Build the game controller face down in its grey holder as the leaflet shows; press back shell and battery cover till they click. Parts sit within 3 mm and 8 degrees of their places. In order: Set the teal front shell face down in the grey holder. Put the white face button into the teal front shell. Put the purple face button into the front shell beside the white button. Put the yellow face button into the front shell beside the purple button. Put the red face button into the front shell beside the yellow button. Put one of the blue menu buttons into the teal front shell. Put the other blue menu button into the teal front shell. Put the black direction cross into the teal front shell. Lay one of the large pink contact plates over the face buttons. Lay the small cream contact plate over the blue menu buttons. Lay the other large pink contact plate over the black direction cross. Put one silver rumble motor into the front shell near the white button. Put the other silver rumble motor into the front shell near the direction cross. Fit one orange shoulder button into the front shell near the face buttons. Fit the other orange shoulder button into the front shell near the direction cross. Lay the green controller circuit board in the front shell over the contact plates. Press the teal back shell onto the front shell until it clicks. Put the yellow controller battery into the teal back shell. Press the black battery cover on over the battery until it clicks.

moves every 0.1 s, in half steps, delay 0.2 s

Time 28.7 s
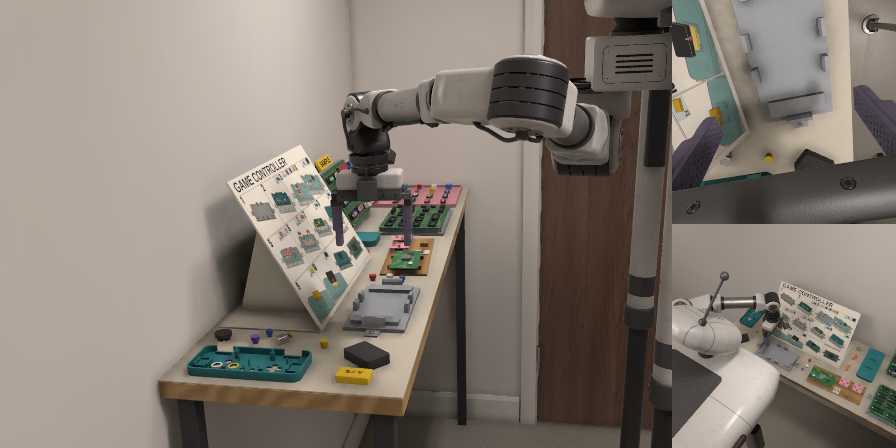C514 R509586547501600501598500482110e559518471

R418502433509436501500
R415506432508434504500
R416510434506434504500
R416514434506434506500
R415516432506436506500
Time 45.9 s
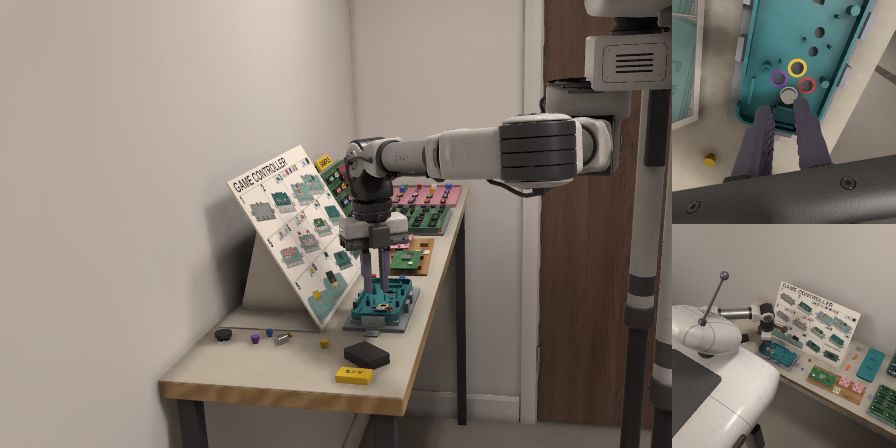C514 R510605539501600498595500530018e560535466

R495492491492436496500
R496494489492436494500
R500494487493436492500
R502496489495436491500
R505496490497436492500
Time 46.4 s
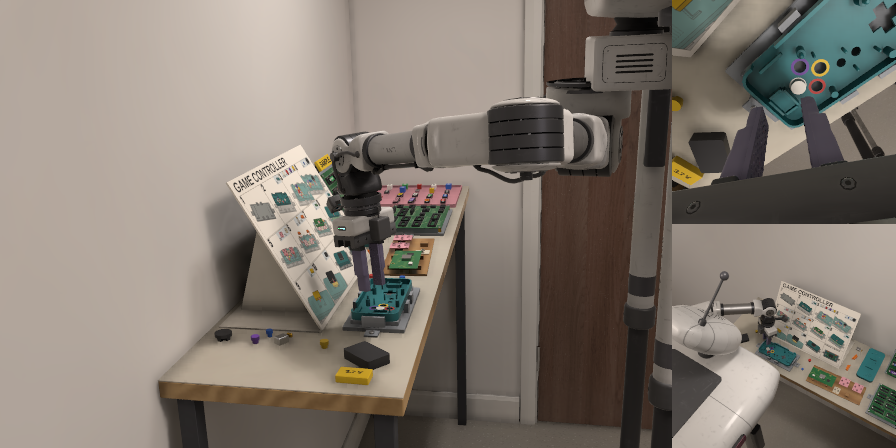C514 R509603537508599493563500578029e557531468

R509496489497436492500
R511496488497436492500e516500490
R512496487499438490500
R514498487500438489500
R516498486501436491500
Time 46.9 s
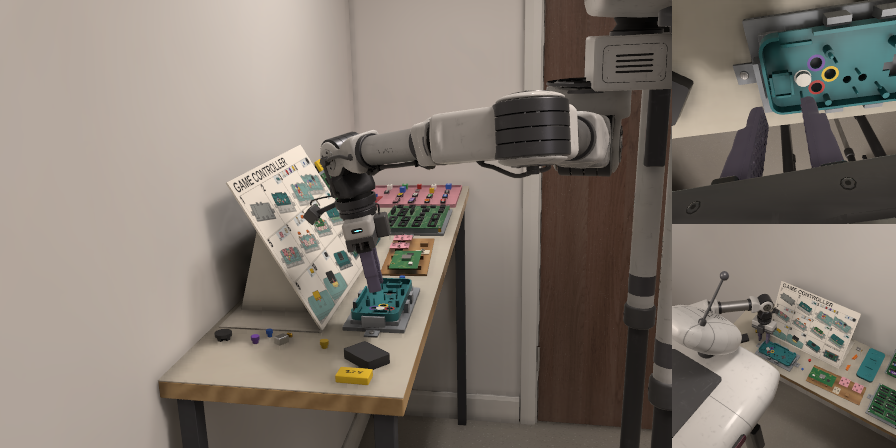C514 R511602534519598499508499600029e559529468

R519498483501436491500
R521498482504436492500
R523498481504436492500
R527498480504438492500
R528500476506440492500
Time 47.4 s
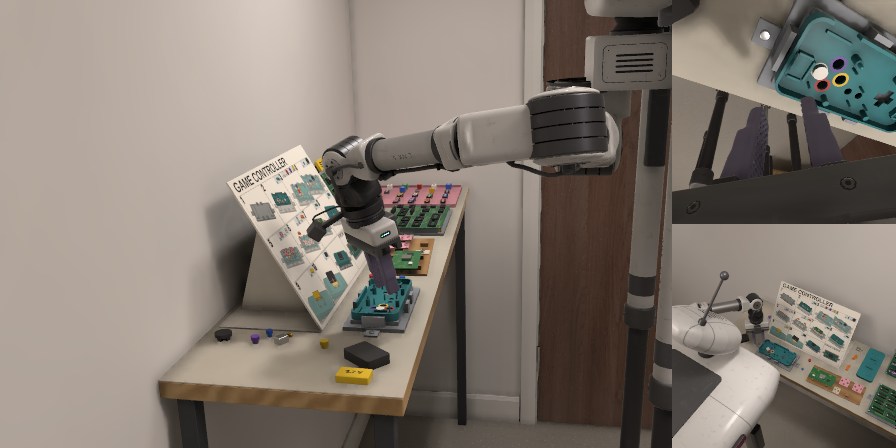C514 R516601529523596514451499587029e568528463

R524502472506446494500
R509504465505460496500e552510486
R486506460504474499500e527512493
R439508470502488499500e470516504
R394508488e419522516
